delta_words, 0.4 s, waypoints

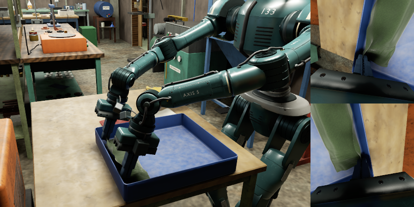R -163 463 856, -30 95 -13, -87 -32 -38, 2. L -73 462 648, -31 94 -13, 87 33 36, 2. Base. Camera 518, 1 37 93, 100 -2 0

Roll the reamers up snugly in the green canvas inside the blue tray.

R down 6 tipaway 0 open 1 L down 6 away 1 tipaway 0 open 1 B500500500
